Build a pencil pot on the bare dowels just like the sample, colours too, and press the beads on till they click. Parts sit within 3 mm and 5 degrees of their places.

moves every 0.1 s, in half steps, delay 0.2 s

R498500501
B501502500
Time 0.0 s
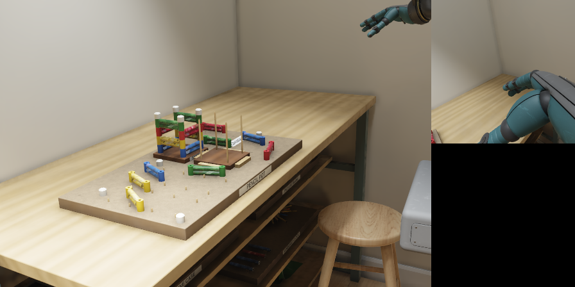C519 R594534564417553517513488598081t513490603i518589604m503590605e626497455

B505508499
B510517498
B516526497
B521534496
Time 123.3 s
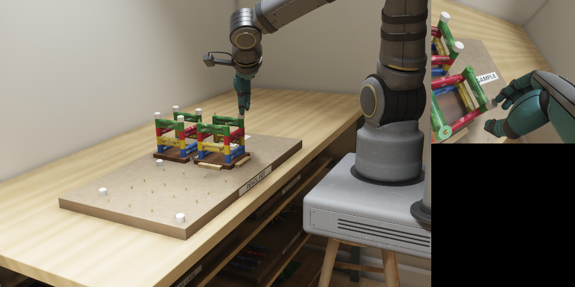C519 R512571527497600500514500599028t513519605i519561606m504559605e580497472

R493518519i500499499e485494532
R496520511e490496522
R500520503
R498516501
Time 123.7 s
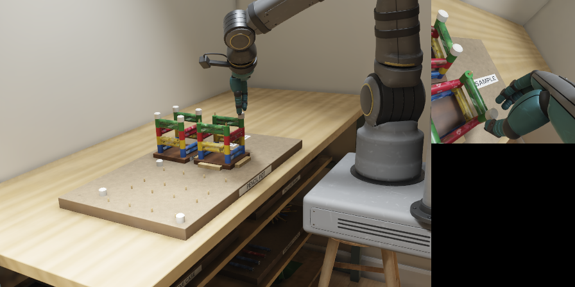C519 R510572532500600499514500599027t513519605i518559605m504559605e577496478

R498510501
hold
R501502502
hold
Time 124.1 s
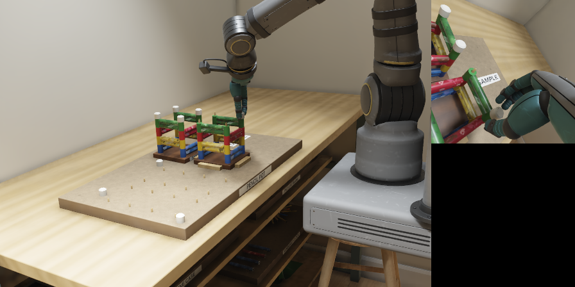C519 R510575532500600500513500599027t513519605i518559605m504559605e576496481

hold
Rt500505500i500498500m500497500
Rt500506500i500496500m500495500
Rt500506500
Rt500506500i500496500m500495500
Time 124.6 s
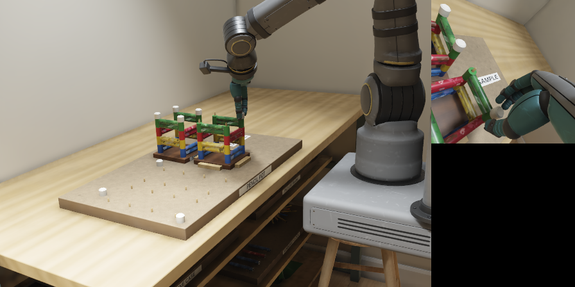C519 R510575532500600500513500599026t513520605i518558605m504559605e576496481

Rt500505500i500496500m500495500
Rt500505500i500496500m500495500
Rt500501499i500496500m500495500
Ri500496500m500500499
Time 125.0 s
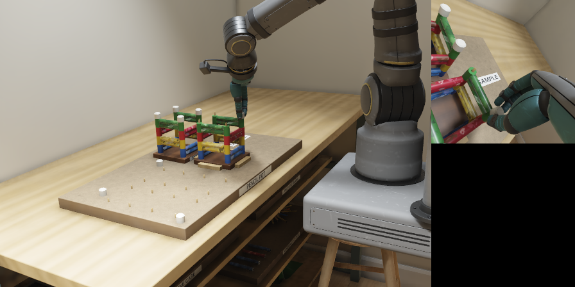C519 R510575532500600500513500599013t513527605i518554605m504552605e576496481

Rt500504499i500499500m500499499
Rt500509498i500498499m500498499
Rt501513497i499496498m500496499
Rt500510498i499497499
Ri500496499
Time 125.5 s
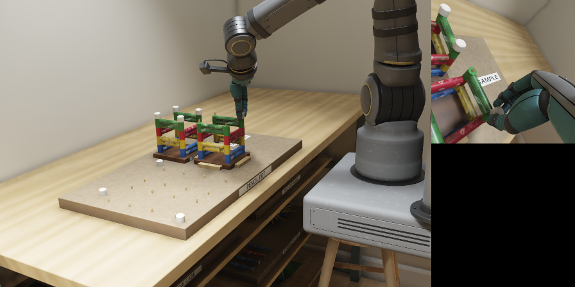C519 R510575532500600500513500599011t513528605i518551605m504551605e576496481

R500496503
R500494503t500508497
hold
hold
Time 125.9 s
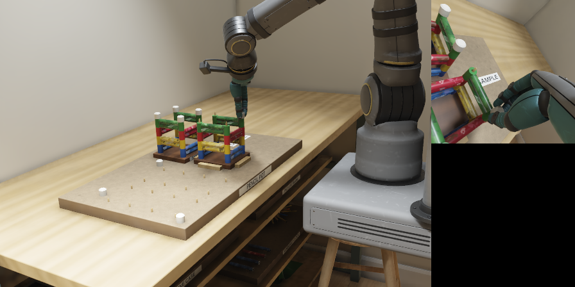C519 R510575532500600500513500599009t513530605i518551605m504551606e576496481

hold
R500500500t500506499i499497499m500497499
R500502500t500502500i500499500m500499500
Rt500499500i500501500m500501500
R500502503i500502500m500502500
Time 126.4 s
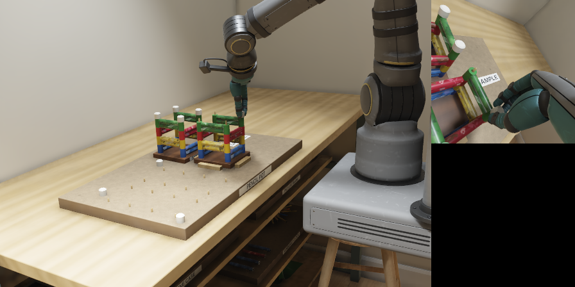C519 R510575532500600500513500599009t513529605i518551605m504551606e576496480

Rt500498500i500502500m500502500
Rt500498500i500503500m500503500
Rt500493500i500506500m500506500
Rt500492499i500506500
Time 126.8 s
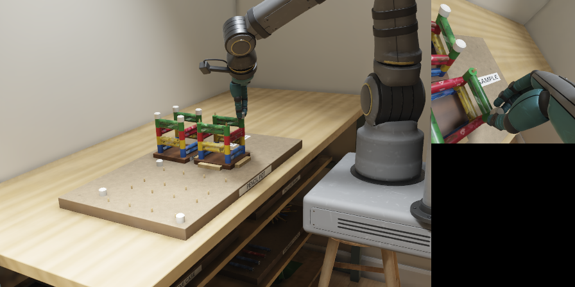C519 R510575532500600500513500599014t513527605i518553605m503553606e576496481

Rt500494499i500504500m500504499
hold
hold
hold
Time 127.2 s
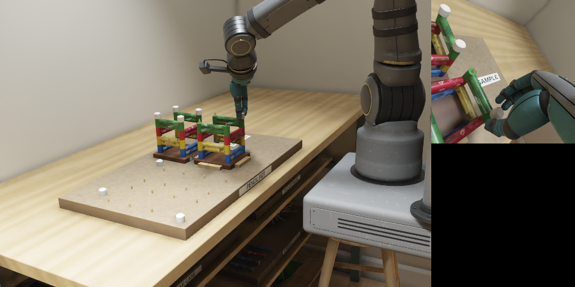C519 R510575532500600500513500599026t513520605i518559605m503558606e576496481

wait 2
R501472502
R496446501500498500500
R473428497504482502500
R445432492505462503500
R416452488508444503500
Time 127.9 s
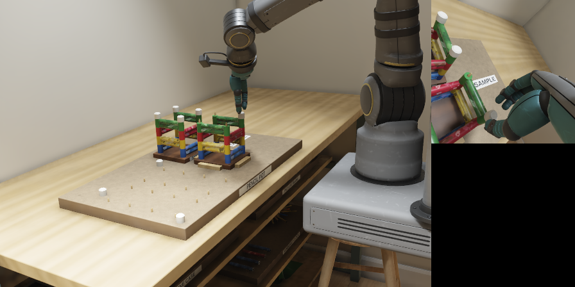C519 R510570532500600500513500599027t513519604i518559605m503559605e577496478

R396472484508436503500
R381494481510432505500
R372506481508432509500
R370520481506432510500
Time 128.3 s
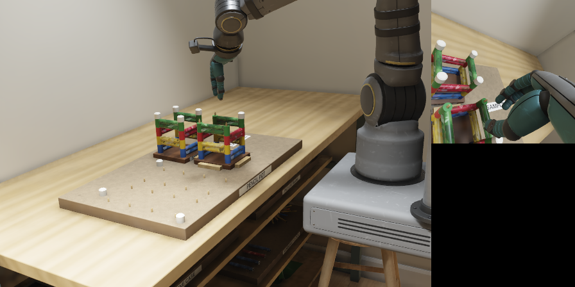C519 R498562530498600503486496599027t513519604i518559605m503559605e577496480

R372534481505432512500
R385554483506432510500
R405566485505434512500
R431570488504446510500
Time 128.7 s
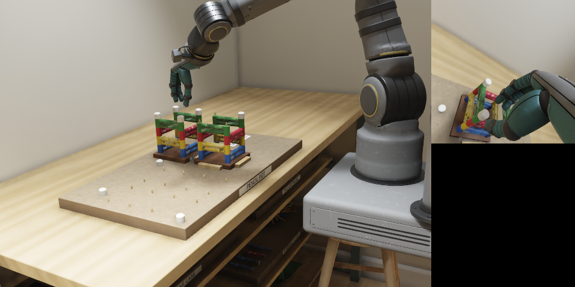C519 R474565527491599506445490583027t513519604i518559605m503559605e571498505

R457564493501460507500
R478550496
R492534499500490503500
R499518498
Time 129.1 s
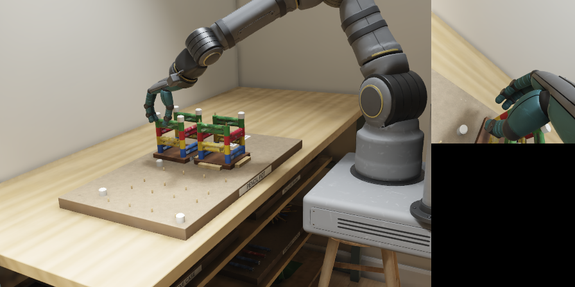C519 R463575525486599505425486564027t513519604i518559605m503559605e564504516

hold
R500502500500500500500
hold
hold
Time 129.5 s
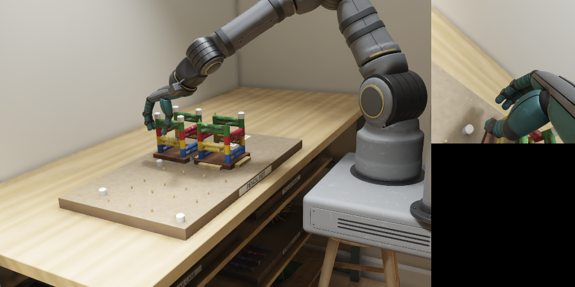C519 R462580525484599504422485561027t513519604i518559605m503559605e562505517

R497520503498500491500
R493546504494500481500
R491576505492500475500e452550542
R491592505492500475500e447556540
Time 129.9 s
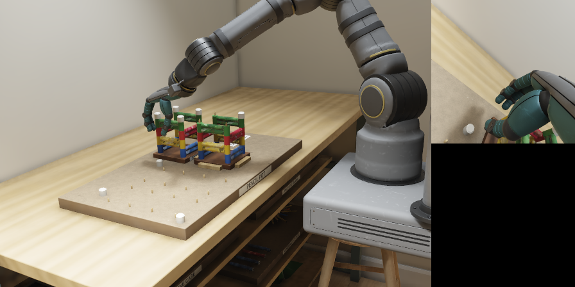C519 R462581525487599504422487561027t513519604i518559605m503559605e562505518

R494582502496500483500e457546529
R498562501e471532515
R500538500
R501522502
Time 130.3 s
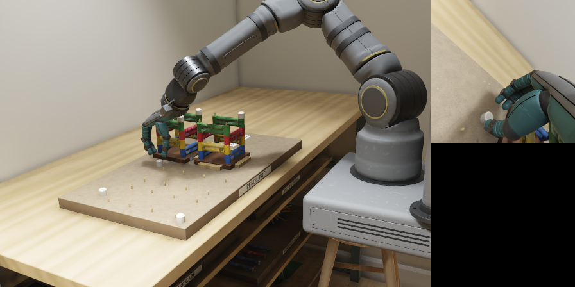C519 R460596525500600500421500561027t513519604i518559605m503559605e553514524

R501510502
R501504502
hold
hold
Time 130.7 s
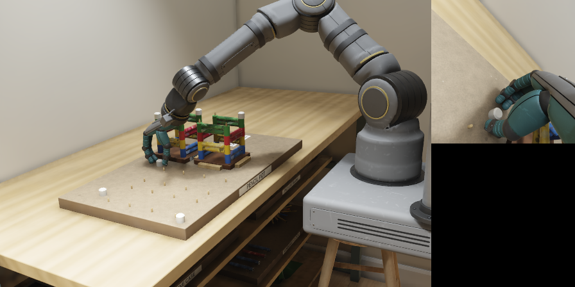C519 R461600525500600500421500561027t513519604i518559605m503559605e551516525

Rt500504500i500498500m500497500
Rt500503501m500497501
Rt500504500i500498500
Rt500504500i500498500m500497500
Rt500505500i500498500m500497500
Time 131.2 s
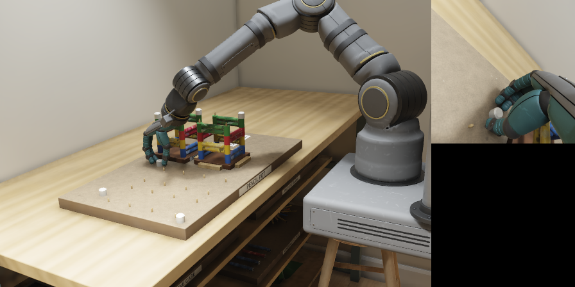C519 R461600525500600500421500561023t513522605i518557605m503557606e551516525

Ri500498500m500497500
Ri500498500m500497500
Ri500498500m500497500
Ri500498500m500497500
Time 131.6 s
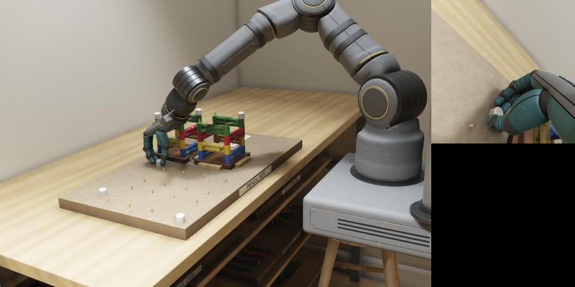C519 R461600525500600500421500561016t513526605i518555605m503554606e551516525

Ri500498500
Ri500498500m500497499
Rt500502499i500498500m500496498
Ri500498500
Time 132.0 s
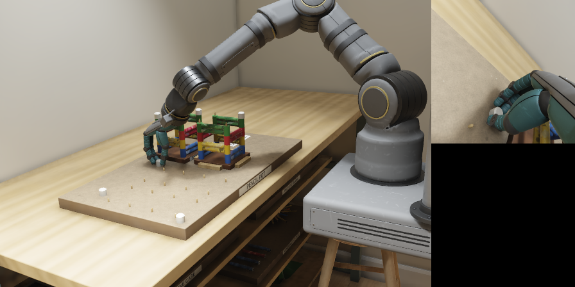C519 R461600525500600500421500561013t513527605i518553605m503551606e551516525

R500494500t499502499
R501470502t499503499
R503440503500498500500
R508404506500494500500t499504499
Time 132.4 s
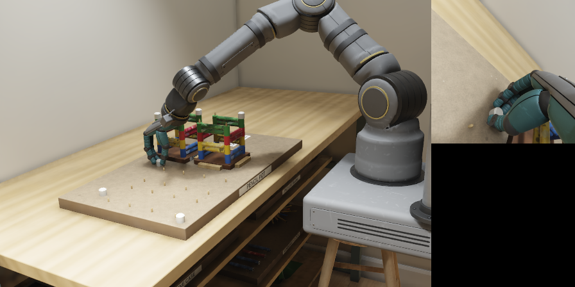C519 R461599525500600500421500561011t513527604i518551605m503550605e551516525

R515380508500486500500e559460494
R532368515500470500500e581462504
R548372522500456500500e596472520
R567390532500442500500e612492538
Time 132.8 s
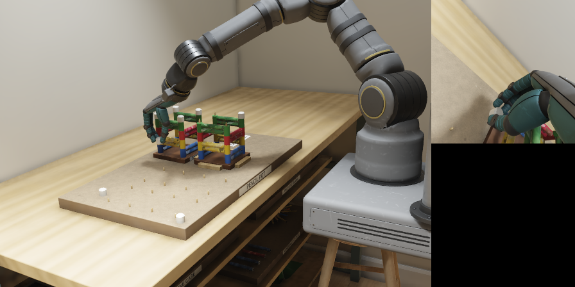C519 R462583526500600500418500557011t513527604i518551605m503550605e557511523

R581410538499434498500
R592438545499430498500
R597460548498430501500
R596488547498430501500
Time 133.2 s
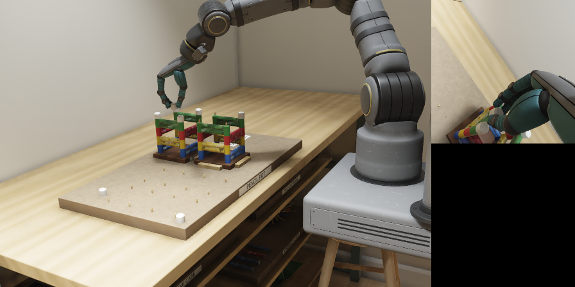C519 R473565531501600500404501527011t513527604i518551605m503550605e575509528

R589508542498430501500
R573528535500434500500
R555540527500442500500
R536540517499458498500e514568535
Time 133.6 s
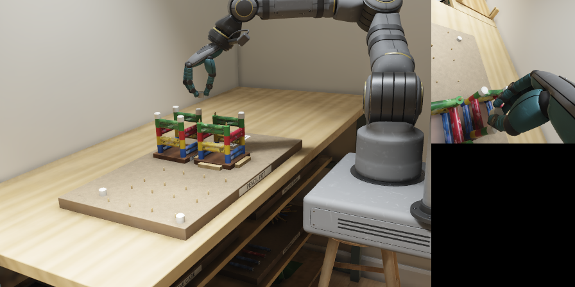C519 R489563538500600500401500487011t513527604i518551605m503550605e592521541

R522534510499472498500e507546523
R510526505e502528514
R504518502
hold
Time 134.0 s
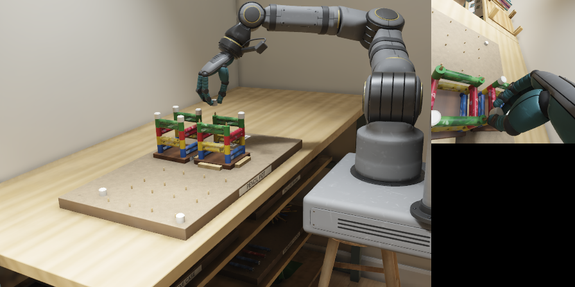C519 R496569541499600500407499463011t513527604i518551605m503550605e596533548

R500504500
hold
hold
hold
R498504501497500500500
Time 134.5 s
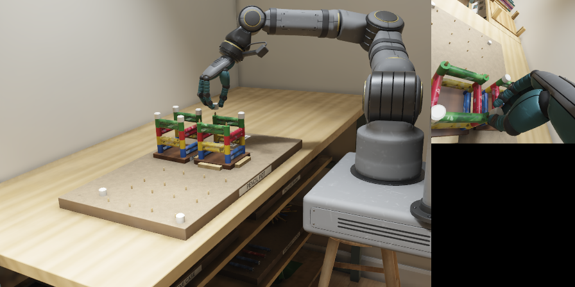C519 R496571541500600500407500462011t513527604i518551605m503550605e597534548

R498506501
R498508501496500501500
R498506501
R498506501
R498506501
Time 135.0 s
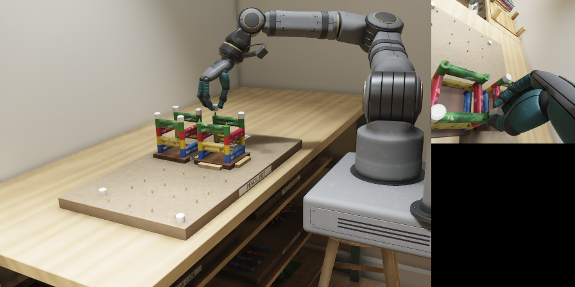C519 R496572541500600498407499462011t513527604i518551605m503550605e596535549

R500508500
R500508500
hold
hold
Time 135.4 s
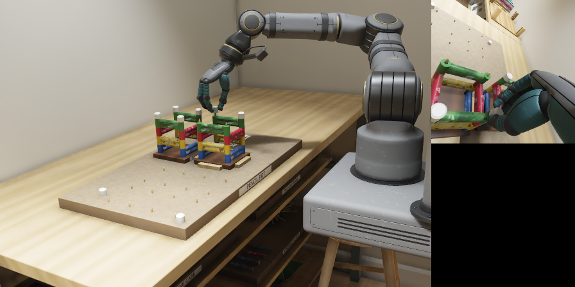C519 R496573541499600498407498462011t513527604i518551605m503550605e597536549

hold
R500502500t499500500m500500501
R500504500t499500500m500500501
Rt500499500i500501500m500500499
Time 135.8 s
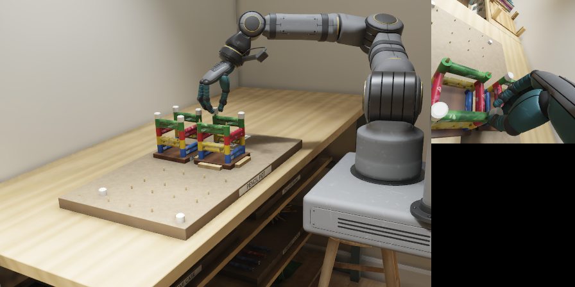C519 R496574541499600498407498462011t513527604i518551605m503550605e597536549

R498502501t500499500i500502500m500501499
Rt500498500i500503500m500502499
Rt500497500i500503500m500503500
R500500500t500494500i500506500m500507500
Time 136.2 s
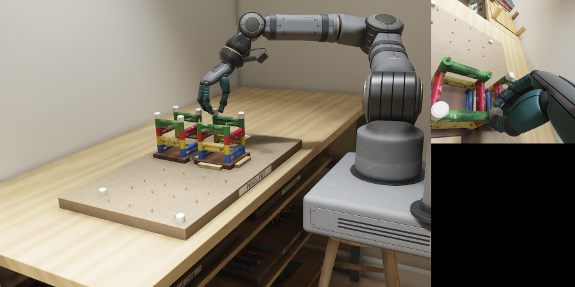C519 R496574541499600498407498462014t513526604i518552605m503551605e597536549

Rt500496500i500506500
Rt500497500i500504500
R500498500
R500490500502500499500
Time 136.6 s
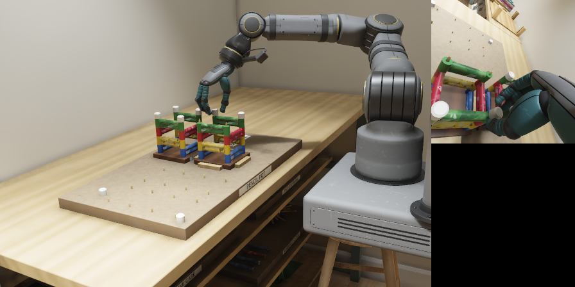C519 R496574541499600498407498462025t512521604i518558605m503558605e597536549

R500480500504500499500
R504476505
R509480511502500499500
R514488519497500497500
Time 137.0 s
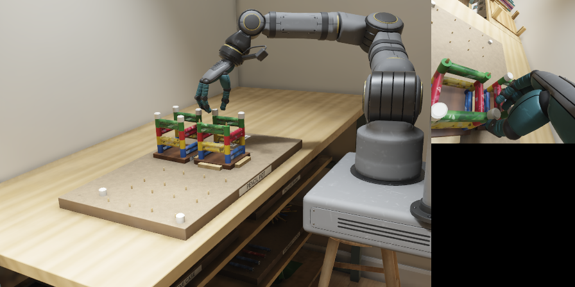C519 R496573541500600499407499462026t512520604i518559605m503559605e597535549

R517494522495500497500
R514502519
R510508512
R505512506
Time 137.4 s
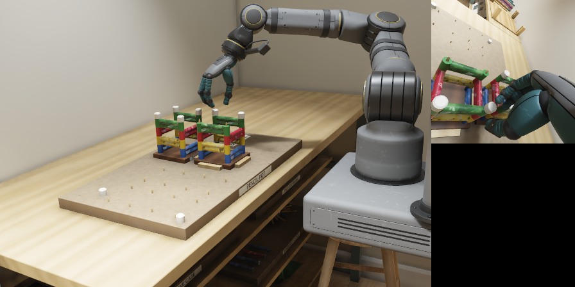C519 R498570544501600498407500462026t512520604i518559605m503559605e598535548

R501514502
R498518501
R498522501
R498526501
